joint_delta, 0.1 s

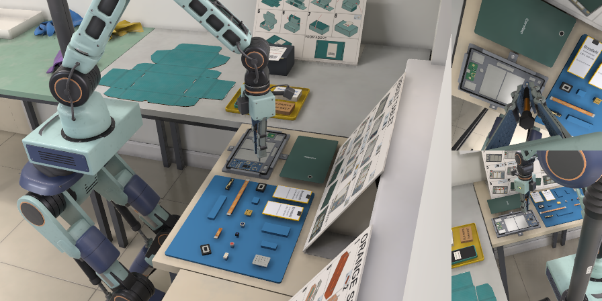R joints -15 30 0 106 1 44 -26, 491 123 843, -1 1 -100, 64 -77 -1, 11. Torso joints 283. Base. Camera 889 -959 1642, -35 75 -57, 93 37 -8

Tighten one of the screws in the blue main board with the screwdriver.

R484508481498510496563495
